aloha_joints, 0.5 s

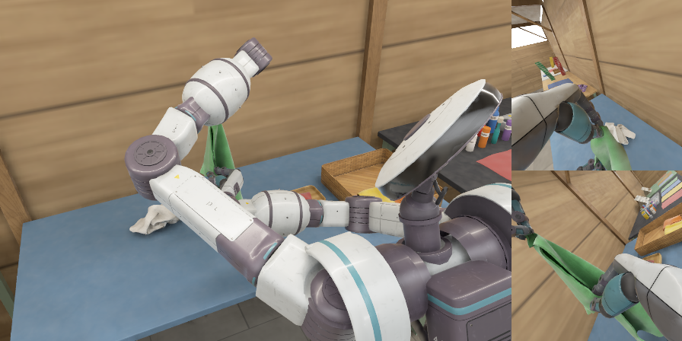R joints 82 -1 -75 88 -26 -103 162, 815 219 1126, 94 31 -17, 31 -95 0, 0, tips 21 46 154, 30 62 155, 5 60 154. L joints 129 32 -83 88 55 -114 118, 846 193 1352, 34 -1 -94, -32 -94 -11, 0, tips 19 -52 153, 29 -68 155, 5 -57 153. Torso joints 485. Base. Camera -343 499 1898, 78 -29 -55, -38 -93 -4
[2.245, 0.562, -1.453, 1.539, 0.953, -1.993, 2.055, 0.00, 0.019, -0.052, 0.153, 0.029, -0.068, 0.155, 0.005, -0.057, 0.153, 1.439, -0.025, -1.302, 1.541, -0.453, -1.791, 2.831, 0.00, 0.021, 0.046, 0.154, 0.030, 0.062, 0.155, 0.005, 0.060, 0.154, 0.485, 0.000, 0.000, 0.000]

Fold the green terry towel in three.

[2.280, 0.572, -1.496, 1.528, 1.038, -1.983, 2.191, 0.00, 0.025, -0.086, 0.138, 0.029, -0.043, 0.144, 0.007, -0.049, 0.148, 1.407, -0.019, -1.283, 1.633, -0.489, -1.836, 2.729, 0.00, 0.026, 0.083, 0.138, 0.028, 0.038, 0.143, 0.007, 0.051, 0.148, 0.485, 0.000, 0.000, 0.000]
